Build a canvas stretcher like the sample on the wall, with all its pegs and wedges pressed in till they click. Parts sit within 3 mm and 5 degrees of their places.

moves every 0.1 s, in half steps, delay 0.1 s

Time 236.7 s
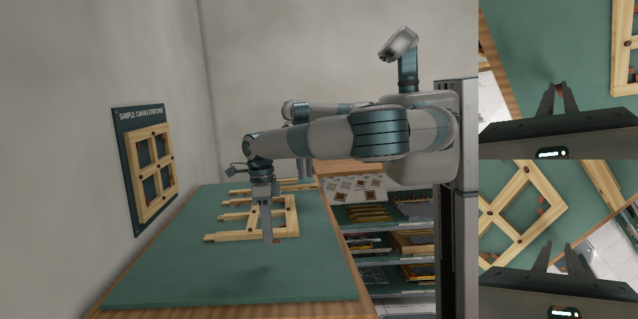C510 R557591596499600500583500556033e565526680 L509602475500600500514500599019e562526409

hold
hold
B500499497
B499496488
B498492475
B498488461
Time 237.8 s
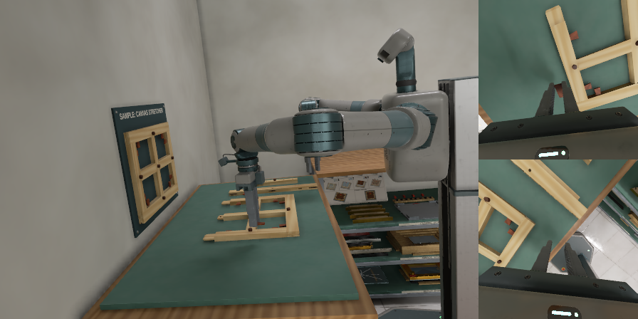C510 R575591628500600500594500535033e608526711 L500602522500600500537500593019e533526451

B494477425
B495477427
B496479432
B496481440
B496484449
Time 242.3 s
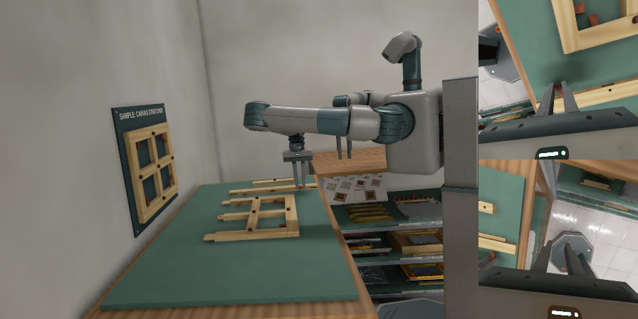C510 R618591668500600500600500498033e673526732 L557613637500600500403500523019e516521567

L501514506
L503504508
L503500512
L503498514
L503498514
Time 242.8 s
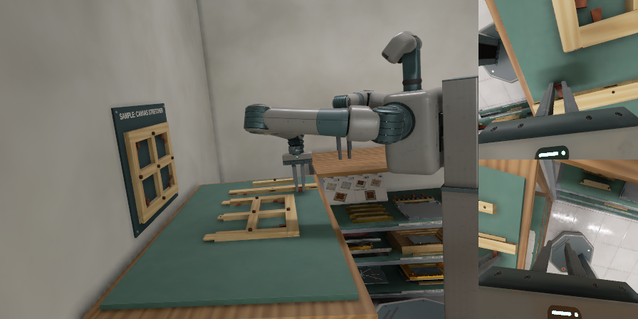C510 R618591668500600500600500498033e673526732 L557616639501600499402501522019e516524569

hold
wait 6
L500498498
hold
hold
L503500508
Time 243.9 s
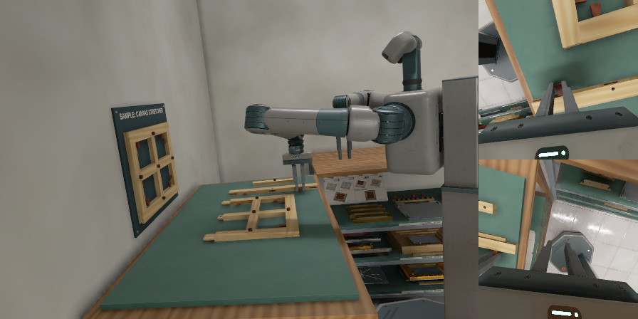C510 R618591668500600500600500498033e673526732 L557616640501600499402501522019e516524570

L504500518
L504502524
L504502524
L504502522
hold
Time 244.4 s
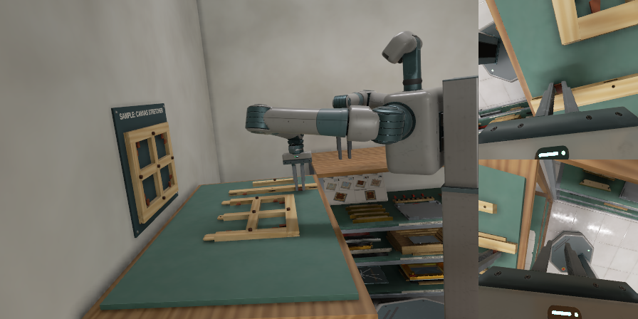C510 R618591667500600501600500498033e673526732 L557616642500600498402501522019e517524573

hold
hold
hold
hold
L501500506
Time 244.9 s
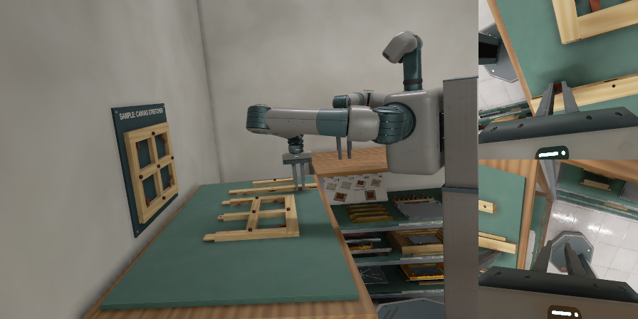C510 R618591667500600501600500498033e673526732 L557616643500600496402501522019e518525574

L500498498
L500498496
L500498496506500501514
hold
hold
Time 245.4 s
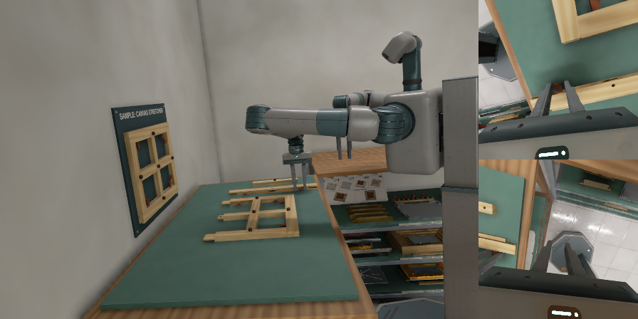C510 R618591668500600500600500498033e673526732 L557617643500600500402500522033e517525572

hold
hold
hold
hold
L502464498e504476500
L500434500500496500519e505456494
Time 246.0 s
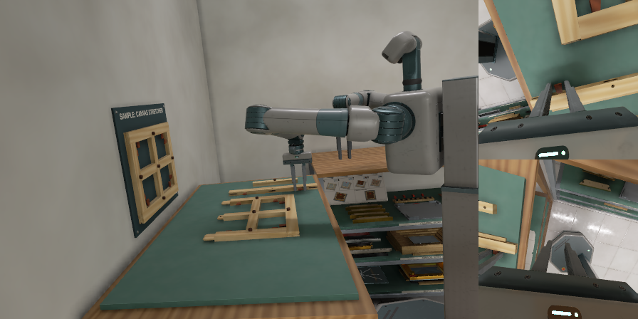C510 R618591668500600500600500498033e673526732 L557616642500600500402500522033e517524572

L489428507500472500500
L477448512498440500500
L460464520498406500500
L448470527500382500500
L442480529500368500500e506482505
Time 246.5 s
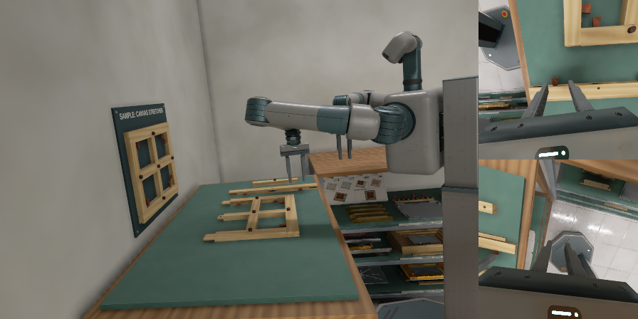C510 R618591668500600500600500498033e673526732 L553605645500600500401500486052e518516570

L442490529500362500500
L440504531500360502500
L442514531500364502500
L450518526500382502500
L462518519500408502500
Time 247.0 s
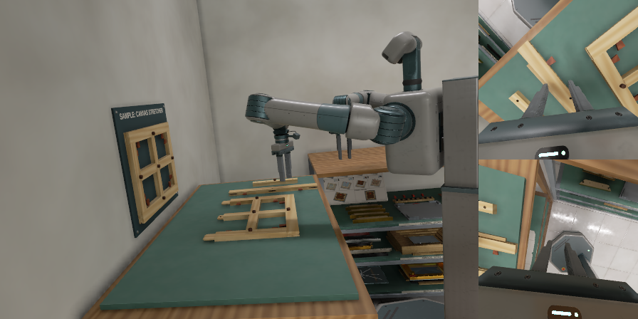C510 R618591668500600500600500498033e673526732 L542604651500600499449500414052e519515572

L477516510500442502500
L488518503
L498514500
L500510500
Le500502504
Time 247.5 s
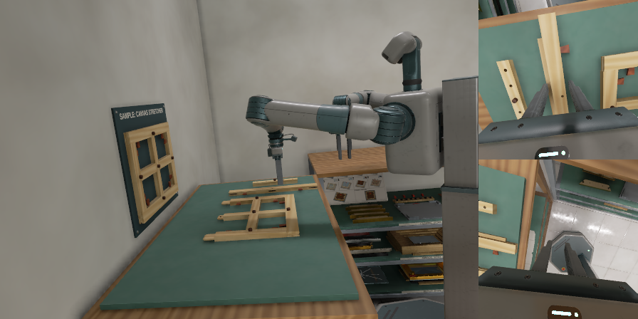C510 R618591668500600500600500498033e673526732 L536609654500600499489499401052e519517574

hold
hold
hold
hold
L502516498
L504532498
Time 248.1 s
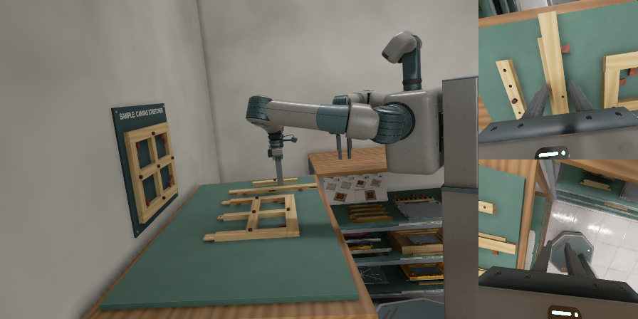C510 R618591668500600500600500498033e673526732 L536609654500600500489500401052e519517574

L504538498
L502528498
L500514500502500500500
hold
hold
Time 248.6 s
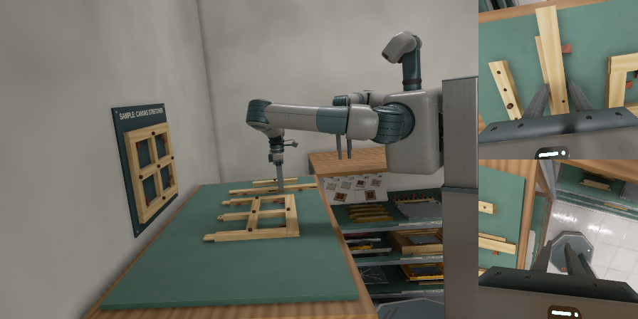C510 R618591668500600500600500498033e673526732 L536615654500600500489500401052e519520575

hold
L502498498500500500460
L502498498500500500460
L502498498500500500461
hold
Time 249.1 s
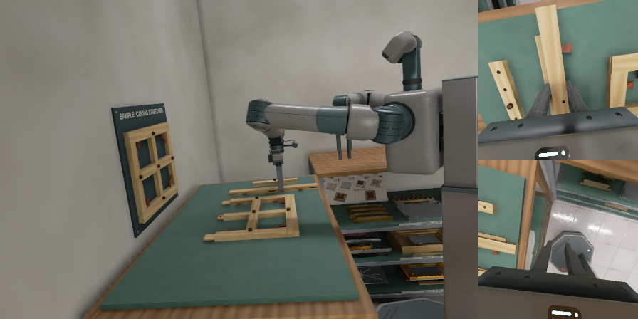C510 R618591668500600500600500498033e673526732 L536615654500600500489500401039e519520575

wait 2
L502470498
L497442494500498500500
L472424476500484500500
L444428451500468500500e491460441
L409444421500448500500
L383458402500436500500
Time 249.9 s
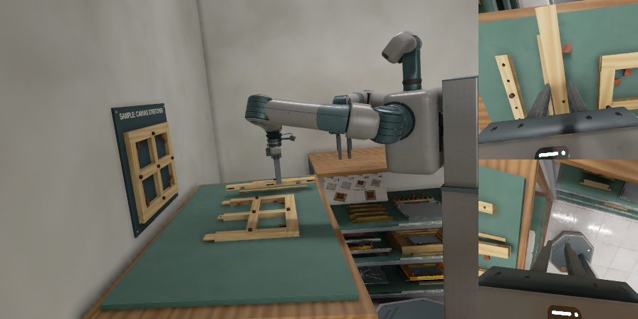C510 R618591668500600500600500498033e673526732 L533606651500600500496500400039e518515570

L370474391500428500500
L366482387500426500500
L366490387498424502500e488504403
L366492387498424502500e493504412
L368496389498424502500e495508422
